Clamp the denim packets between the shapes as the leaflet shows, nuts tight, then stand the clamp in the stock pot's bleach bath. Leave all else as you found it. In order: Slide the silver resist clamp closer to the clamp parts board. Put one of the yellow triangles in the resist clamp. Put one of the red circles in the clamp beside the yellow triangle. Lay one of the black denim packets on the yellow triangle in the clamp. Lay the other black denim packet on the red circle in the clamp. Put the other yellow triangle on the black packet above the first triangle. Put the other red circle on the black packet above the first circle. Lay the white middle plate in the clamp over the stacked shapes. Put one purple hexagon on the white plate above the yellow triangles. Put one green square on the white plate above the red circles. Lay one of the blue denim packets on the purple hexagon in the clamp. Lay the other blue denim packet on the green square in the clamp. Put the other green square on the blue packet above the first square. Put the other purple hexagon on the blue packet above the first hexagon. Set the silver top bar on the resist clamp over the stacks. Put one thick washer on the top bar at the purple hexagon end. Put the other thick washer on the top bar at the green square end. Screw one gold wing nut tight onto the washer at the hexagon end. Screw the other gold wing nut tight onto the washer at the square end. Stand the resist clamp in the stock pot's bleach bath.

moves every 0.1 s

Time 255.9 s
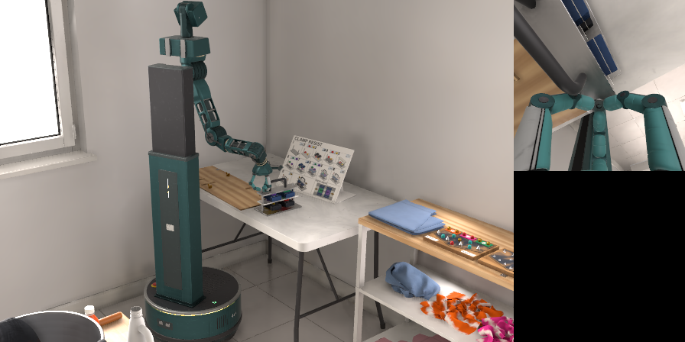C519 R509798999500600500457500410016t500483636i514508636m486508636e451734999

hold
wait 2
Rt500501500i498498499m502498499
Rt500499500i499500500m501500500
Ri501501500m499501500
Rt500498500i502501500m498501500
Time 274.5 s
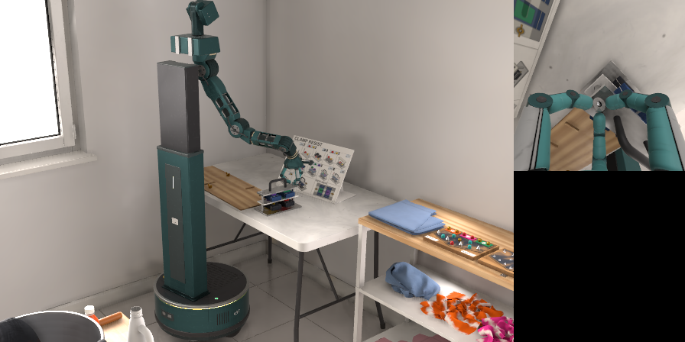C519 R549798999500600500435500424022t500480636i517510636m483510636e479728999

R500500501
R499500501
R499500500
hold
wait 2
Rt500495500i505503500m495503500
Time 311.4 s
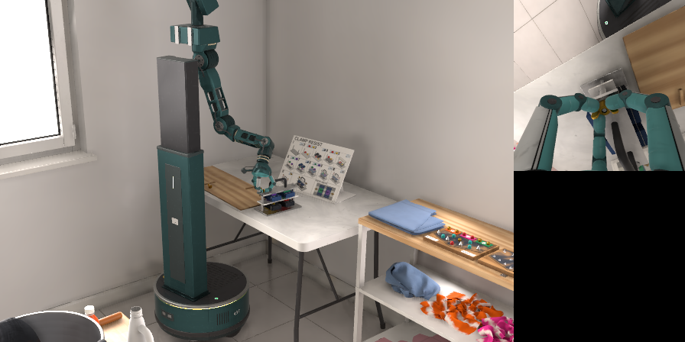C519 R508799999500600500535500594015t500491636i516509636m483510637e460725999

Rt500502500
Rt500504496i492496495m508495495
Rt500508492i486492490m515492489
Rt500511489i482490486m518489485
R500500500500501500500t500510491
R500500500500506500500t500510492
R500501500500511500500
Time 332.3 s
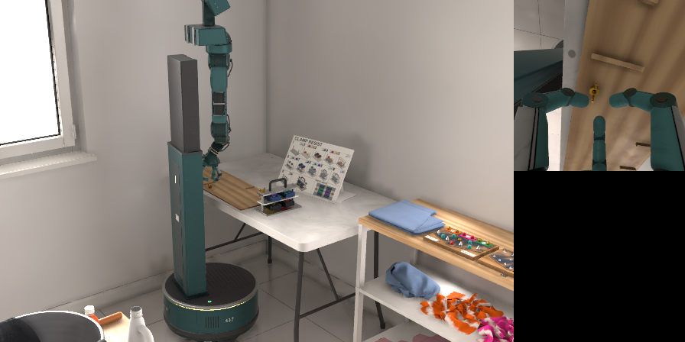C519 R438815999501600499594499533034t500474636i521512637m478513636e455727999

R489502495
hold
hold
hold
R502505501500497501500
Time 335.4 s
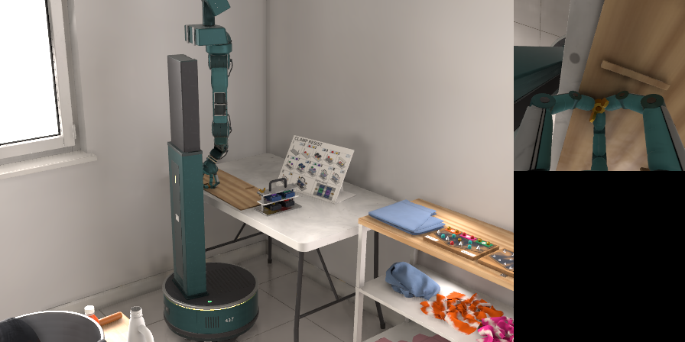C519 R436826999499600500591501541013t500483636i513508636m489506636e456728999

R508497496500498500500i492496495
R517493491500495500500
R528489486500493500500
R536486482500490500500
R542484478500489499500
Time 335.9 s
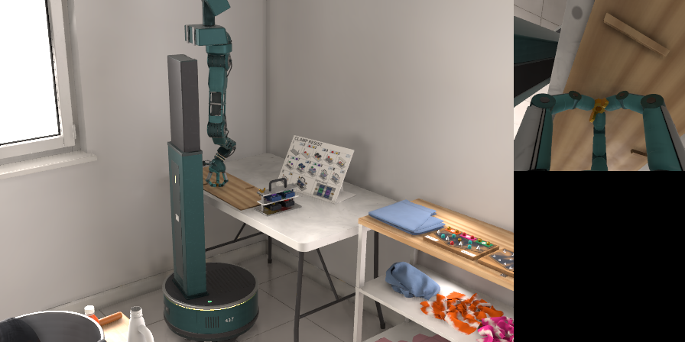C519 R450821999498600500585501552013t500483637i513507636m489506636e451727999

R545482476500488499500
R546481475500487499500
R546482476499487498500
R546482475500487497500
R547482475501487496500t500505497i492497495m505498497
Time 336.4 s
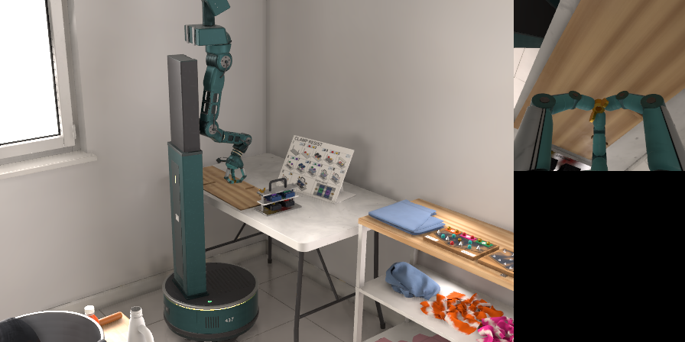C519 R474811999500600502571498570013t500483637i513507636m489506636e440727999

R547481475500486496500
R547481476499486497500
R547481476498487499500
R548482476497488500500t500505496i492497495
R548482476497488501500i492497495
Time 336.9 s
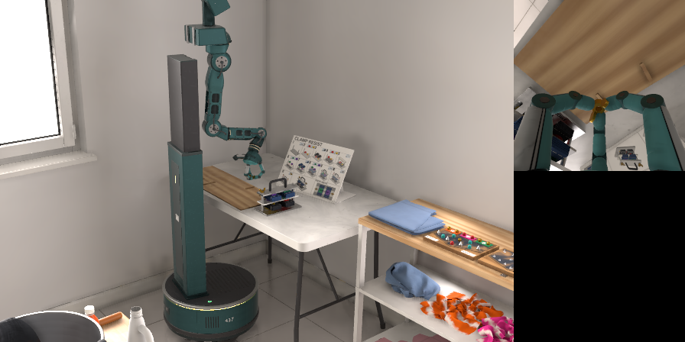C519 R499801999501600501553498585013t500484636i513507636m489506636e444728999

R548481475498488501500i492497495
R548481475498488500500t500505497i492497495m505498497
R548481475499487499500i492497495m505498497
R547481476499487499500i492497495m505498497
R547481476499487499500i492497495m505498497
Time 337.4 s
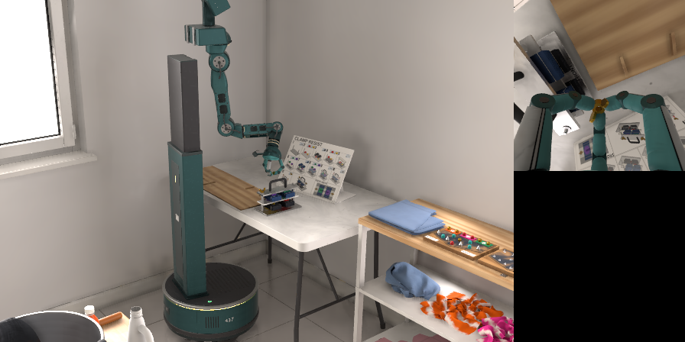C519 R524791999500600500532500595013t500483636i513507636m489506636e462729999

R546482477499488500500i492497495m505498497
R545483477499488500500i492497495m505498497
R540486479500489499500i491497495m505498497
R533491482500490499500i491498495m505498497
R524501488499493499500i491498495m505498497
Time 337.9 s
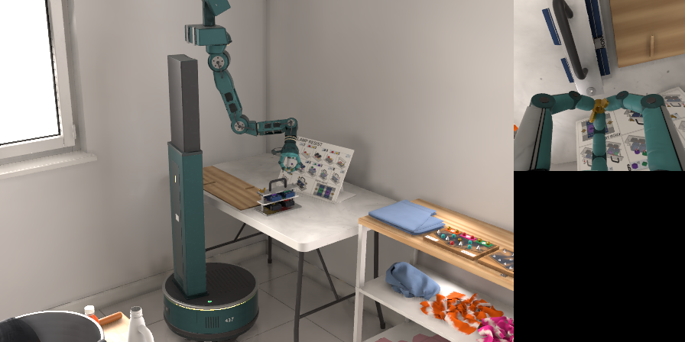C519 R545784999500600500512500599013t500483636i513507636m489506636e480725999

R516511492499496499500i491498495m505498497
R508517496i491498495m505498497
R503517499i491498495m505498497
R501511500500500500500i491498495m505498497
Ri491498495m505498497
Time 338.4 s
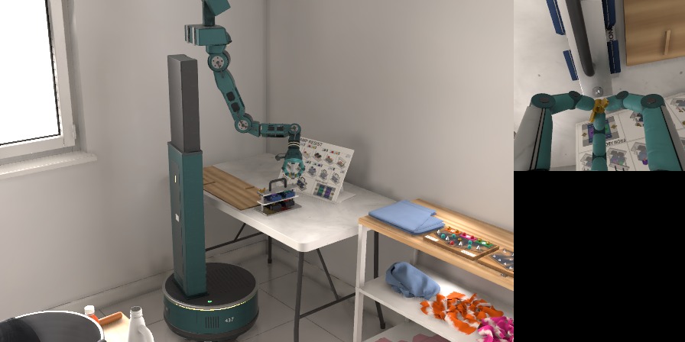C519 R549791999500600500509500600013t500483636i513507636m489506636e485724999

Ri491498495m505498497
Ri491498495m505498497
R499501500i491498495m505498497
R500506500500499500500i491498495m505498497
R501511499500498500500i491498495m505498497
R501512499500498499500i491498495m505498497
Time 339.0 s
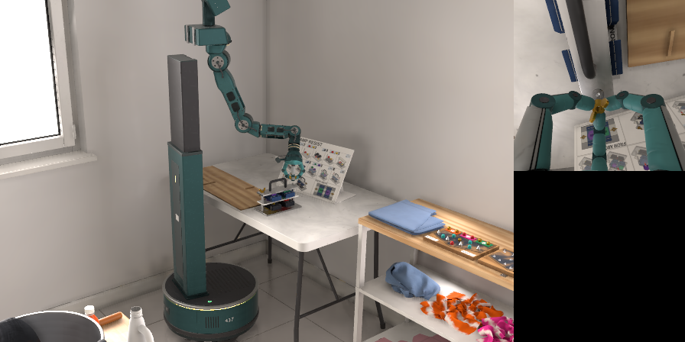C519 R549794999500600500508500600013t500483636i513507636m489506636e486724999

R500511499500498499500i491498495m505498497
R500509500i491498494m505498497
R500506500i491498494m505498497
R500505500i491498495m505498497
R500505500i491498495m505498497
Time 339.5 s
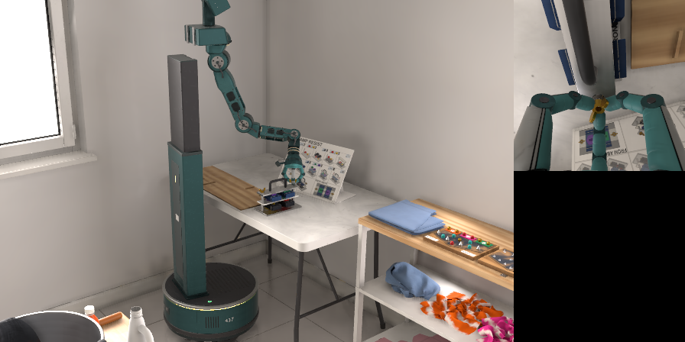C519 R549798999501600500506500600013t500483636i513507636m489506636e486723999

R500504500i491498495m505498497
Ri491498495m505498497
R500500500i491498495m505498497
Ri491498495m506498497
Rt500503498i493499496m504498498
Rt500501499i497499499m502499499
Rt500499500i501500500m499500500
Rt500499500m499501500
Rt500498500i501501500m498501500
Rt500498500i502501500m498501500
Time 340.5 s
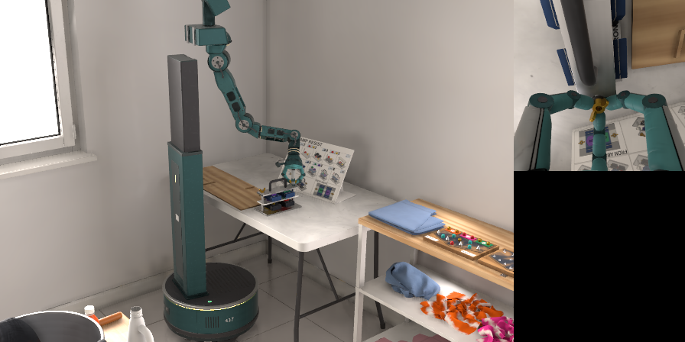C519 R549799999501600500506500600017t500481636i514508637m488507636e486723999

Rt500494500i505503500m494504500
Rt500493500i509505499m491505500
Rt500495500i509505499
Ri504503500
hold
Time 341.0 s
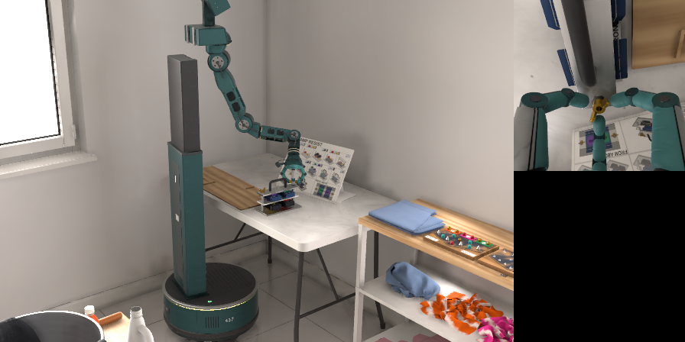C519 R549799999501600500506500600035t500474636i523513636m479512636e486723999

Ri499499501
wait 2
R495496497500497501500t500498500i502501500m497502500
R491491494500493501500t500492502i507504502m492504502
R490487493500493500500t500489507i512507509m488507509
R490484493500494500500t500484515i511506513m485509516
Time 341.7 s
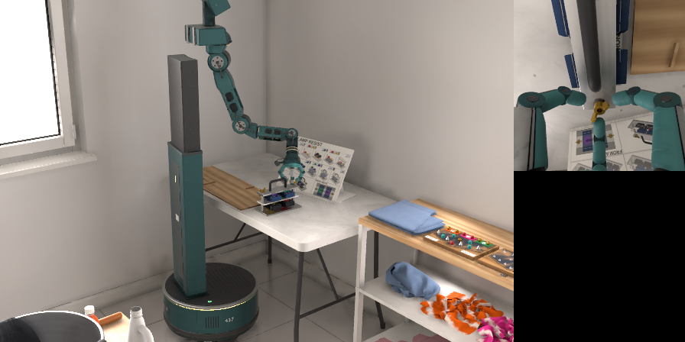C519 R546796999500600500499500600048t500468639i528516640m472516639e481725999

R491487494500495500500t500485514i514508513m486508513
R493493495500495500500t500489508
R495499496
R498502497t500498500
R500503495
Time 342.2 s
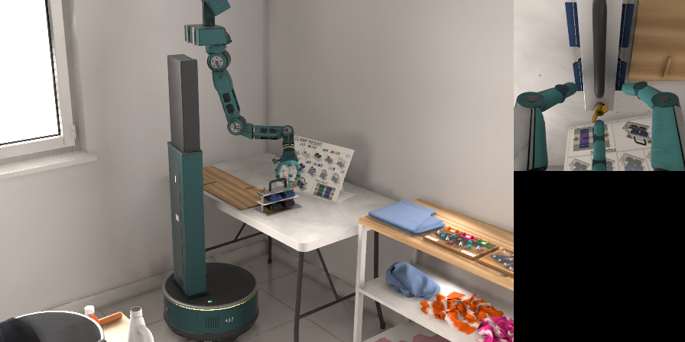C519 R543792999500600500492500600079t500452652i542524653m459524652e476726999

R502501491
R500500486
R496500483500500500500
R490500485
R485500490m503498500
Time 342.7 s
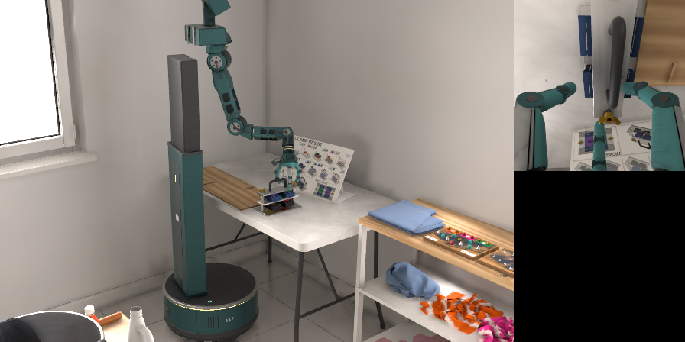C519 R541793999500600500492500600082t500452652i542524653m455526653e476726999

R482501498
R481501505m506497500
R485500512
R490500517m507496500
R498501519
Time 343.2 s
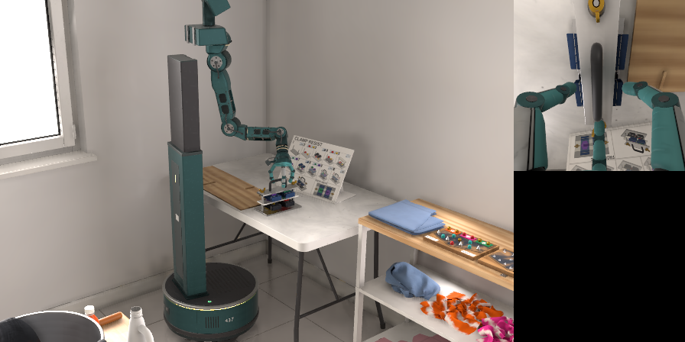C519 R534793999500600500493500600078t500452652i542524653m460523652e468728999

R506502519m502499500
R513501515m499501500
R517501508m496502500
R519501500m494504500
R518501493m492505501
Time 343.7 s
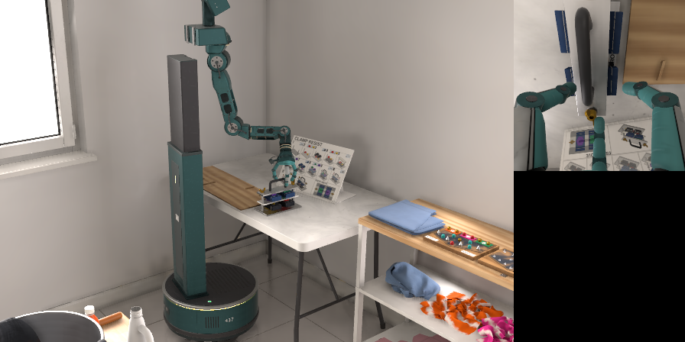C519 R539793999500600500493500600075t500452652i542524653m465520652e473727999

R514500485m491505501
R508499481m492505501
R499499480m495503500
R491500483
R485500489m501499500
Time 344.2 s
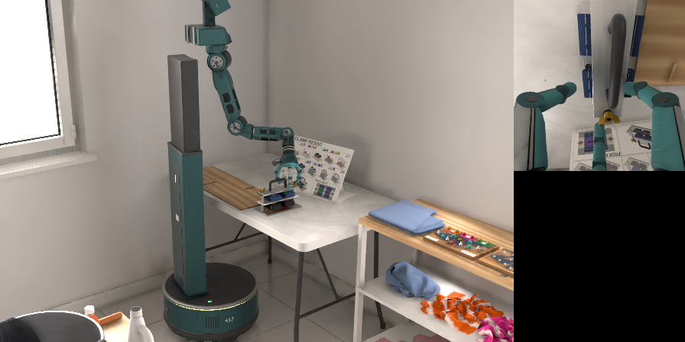C519 R542793999500600500492500600084t500452652i542524653m452528652e476726999

R482500496m504498500
R482500504m506497500
R484500511m508496500
R489501517m508495500
R495501520m508496500
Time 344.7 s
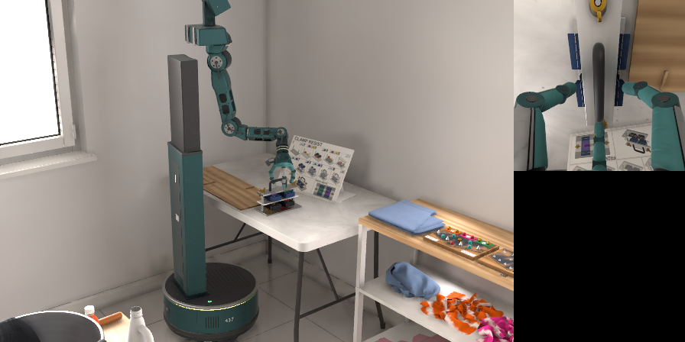C519 R535793999501600500493500600082t500452652i542524653m456526653e469728999

R502502520m506497500
R511501516
R517501509m498501500
R520501502m495503500
R519501494m493504501
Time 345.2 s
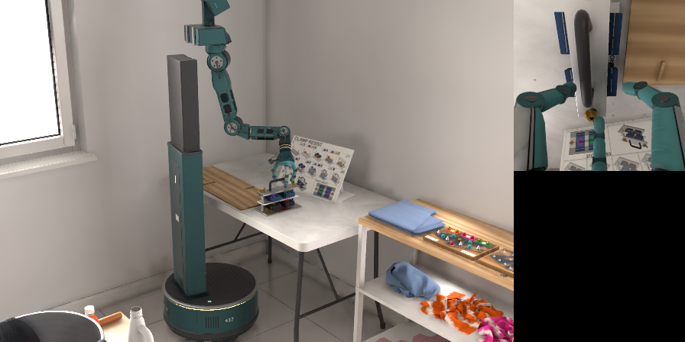C519 R539793999500600500493500600074t500452652i542524653m466520651e473727999

R516500487m491505501
R509500482500500500500m492505501
R501500480m494503500
R492500482
R486500488
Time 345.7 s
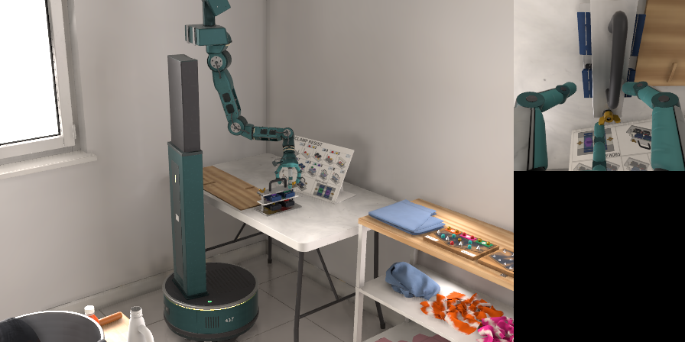C519 R542794999500600501492499600084t500452652i542524653m453527652e476726999

R482500496m503498500
R481500502m505497500
R484500509m507496500
R488500516m508495500
R495501519m508495500
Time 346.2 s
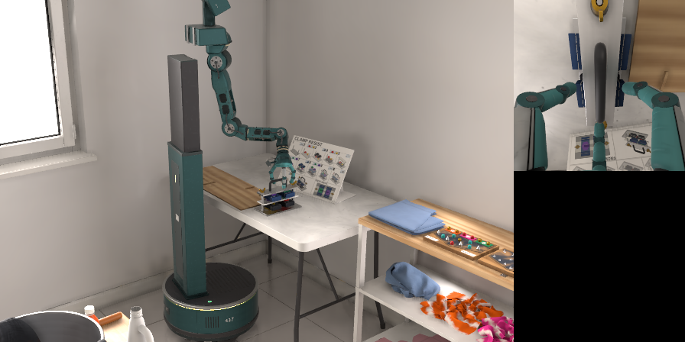C519 R535793999500600500493500600082t500452652i542524653m455526653e469728999

R501502521m507496500
R509501517m502499500
R516501512m498501500
R519501503m495503500
R519501496m493504501
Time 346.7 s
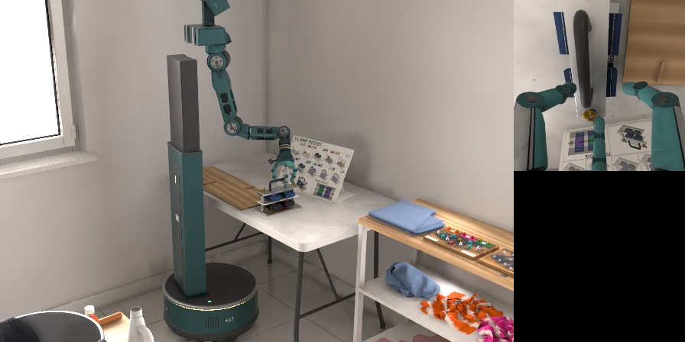C519 R539794999500600500492500600074t500452652i542524653m466520651e473727999

R516501489m491505501
R511500482m492505501
R503500480m494504501
R494500482
R487500487
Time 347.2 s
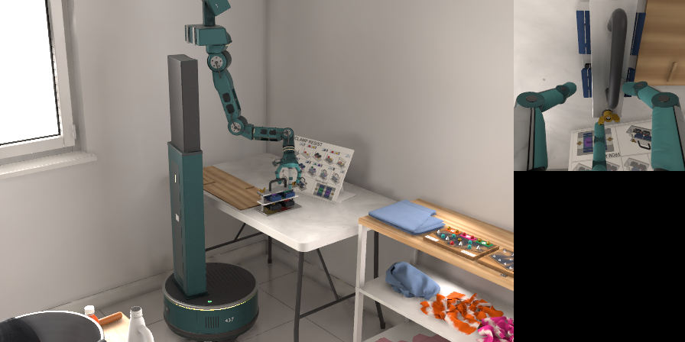C519 R542794999500600501492499600084t500452652i542524653m453527653e477726999

R483500493m503498500
R482500501m505497499
R483500508m507496499
R487500515m508495499
R492501519m507496499
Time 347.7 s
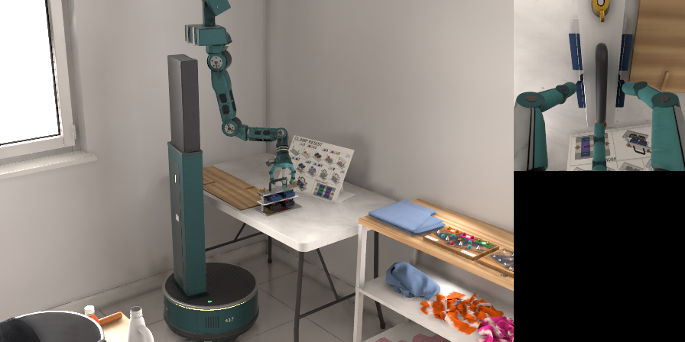C519 R535794999500600500493500600082t500452652i542524653m456525652e469728999

R501501520m506497500
R508501518
R516501512m499501501
R519502505m496503501
R519501496m493504501
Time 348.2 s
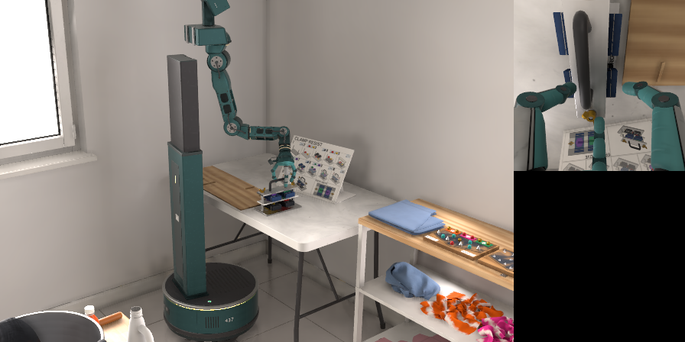C519 R539794999500600500492500600074t500452652i542524653m466520651e473727999

R516501491m491505501
R511500491m491505501
Rm493504501
hold
Rm498501500
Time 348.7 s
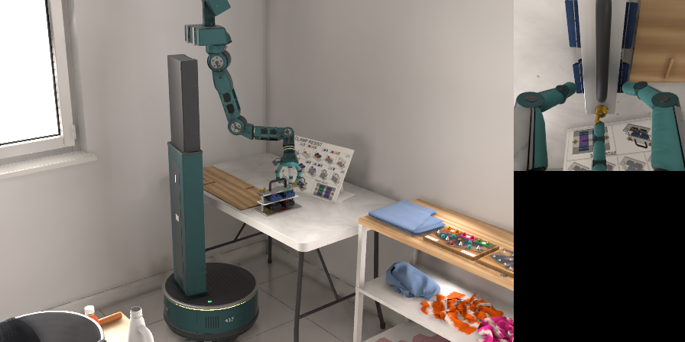C519 R543794999500600500492500600082t500452652i542524653m455526653e477726999

R500499499
R500500497m501499500
R500500495m502499500
R500500494m504498499
R500500494
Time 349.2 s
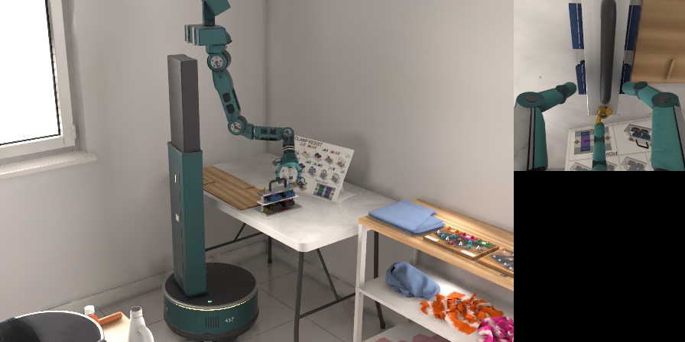C519 R543794999500600500492500600083t500452652i542524653m454526653e477726999

R500500494m505497499
R499499494m505497500
R498499494m505497500
R498500494m506497500
R497500495m507496499
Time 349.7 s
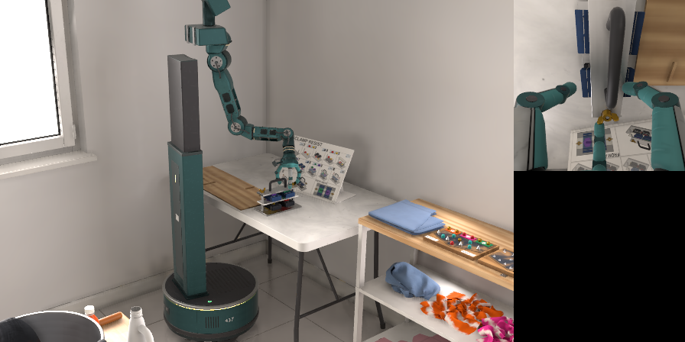C519 R543794999500600500492500600082t500452652i542524653m455526653e477726999

R496499495
R495500494m508495499
R495500494
R494499495m510494499
R493500496499501500500m511494499
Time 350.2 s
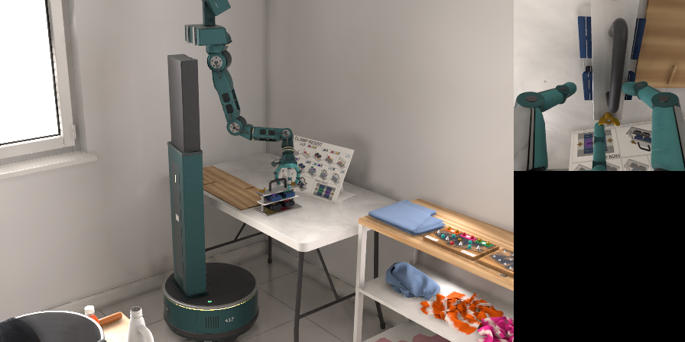C519 R541794999500600500491500600084t500452652i542524653m453527652e476726999

R492500496m513493499
R499500499500500500500m514492499
R501500499m516491499
Rm516491498
Rm515491498
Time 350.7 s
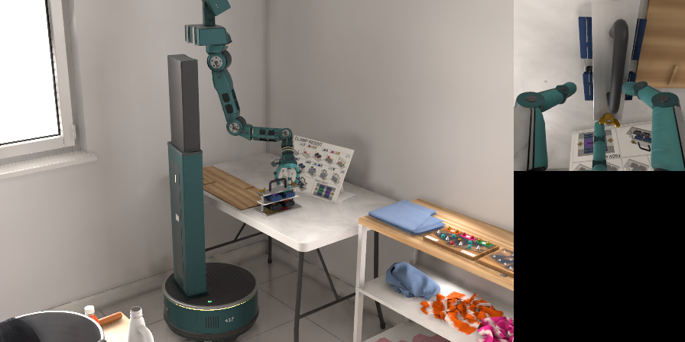C519 R541794999501600500491500600082t500452652i542524653m455526653e476727999

hold
Rm515491498
Rm512493498
R497499498500499500500t500506497i495497497m503498499
R499497501500496501500t500511491i490494489m501500499
R502494505499491501500t500512489i490494489m501500500
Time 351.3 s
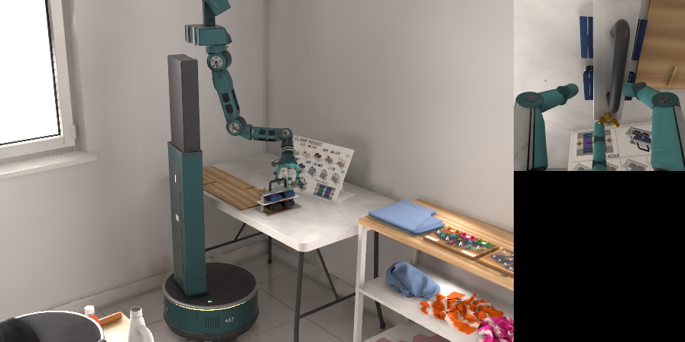C519 R541794999500600500489500599075t500458649i537521649m455526653e475727999

R506492510500487500500t500512487i489494487m501500500
R509494515500484500500t500510492i490494492
R511497517500482500500i496497498
R512501517500481500500i503502502
R510506515500483500500
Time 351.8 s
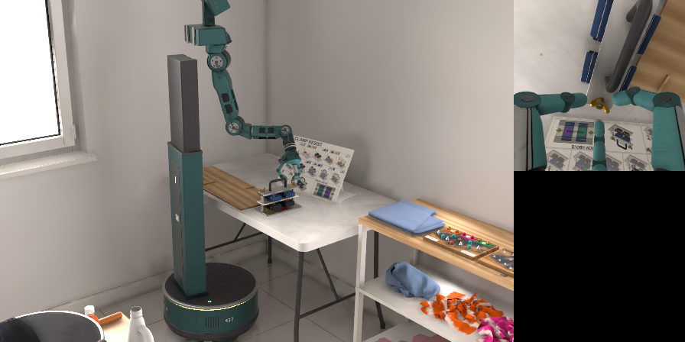C519 R546791999500600499460500592056t500472637i526515639m456525653e474727999

R507507511500486500500t500501500
R505505508501490500500t500502500i502501501
R503502505501494500500i499500500
R501501502t500495504i493496497m509495499
Rt500492503i498499496m502499500
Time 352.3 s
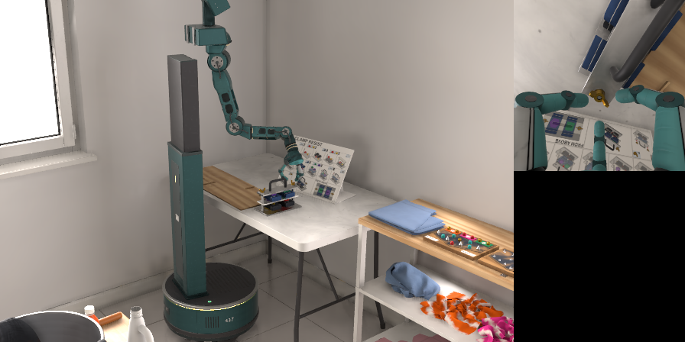C519 R549794999499600500445500584057t500473638i529517640m457525652e474727999

Rt500499499i494497497m506496498
Rt500505497i498499498m508496491
Rt500507497i495497499m510494487
Rm510494487
Rm509495492
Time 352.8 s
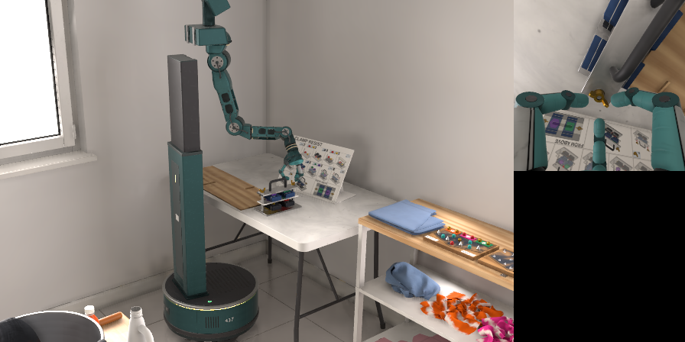C519 R549794999500600500446500584041t500475636i523513636m471517640e474727999

Rt500496503i497498499m502499500
Rt500499500i490494494m508495497
Rt500495500i500500501m504498499
Rt500503499i502501502m501499498
Rt500503499i505503503m501500499
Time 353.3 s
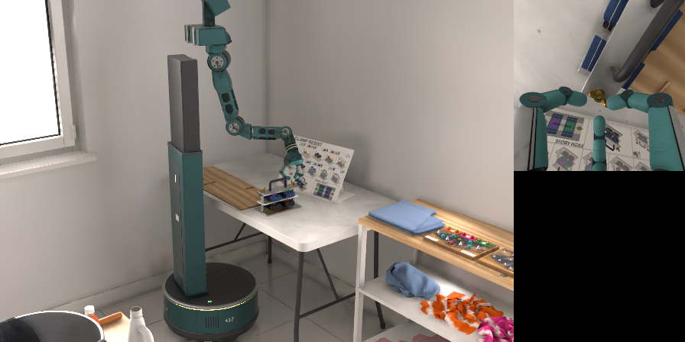C519 R549794999500600500446500584034t500471637i519511636m478513637e474727999

R501504501500501499500
R503510503500502499500m501499500
R503513503
R501513502
R500508500
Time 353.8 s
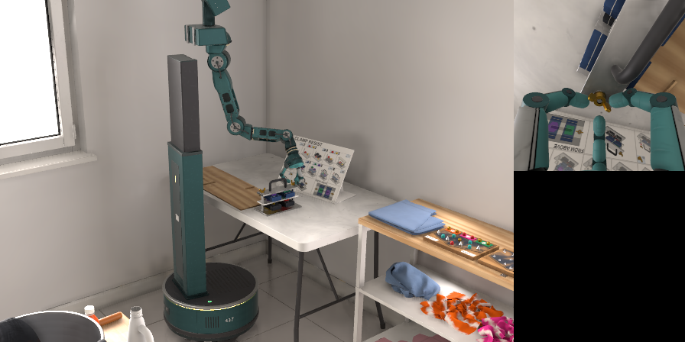C519 R549799999500600500447500585033t500475636i521512636m478512636e476727999

R500503499
hold
hold
Rt500501500i499499500m501499500
Rt500504500i496498500m504498500
hold
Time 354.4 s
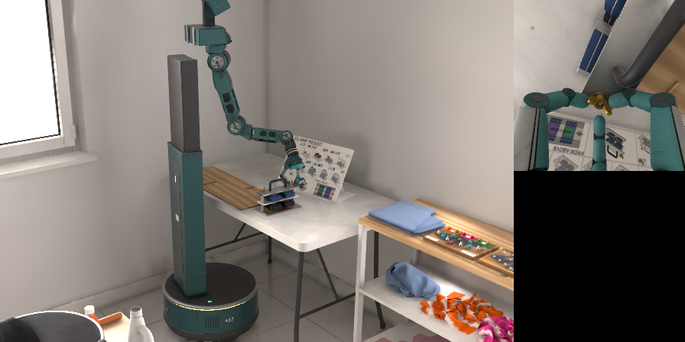C519 R549799999500600500447500585031t500476636i520512636m479512636e476727999

Rt500504500i496498500m504498500
Rt500504500i496498500m504497500
Ri496498500m504498500
Rt500504500i500500499m504497500
Rt500504500i501500500m504497500
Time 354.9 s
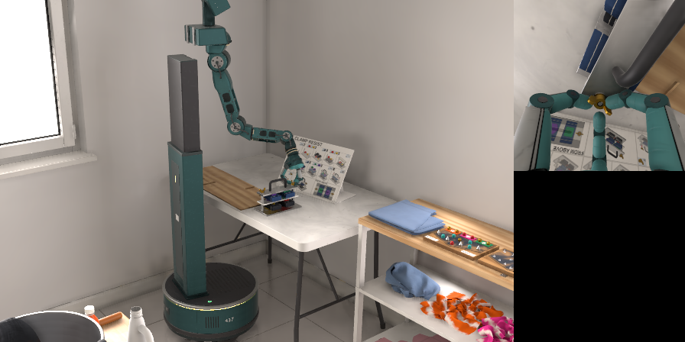C519 R549799999500600500447500585020t500481637i517510637m485508637e476727999

Rt500505500m504497500
Rt500505500m504497500
Rt500500499m505497500
Rt500499499
Rm505497500
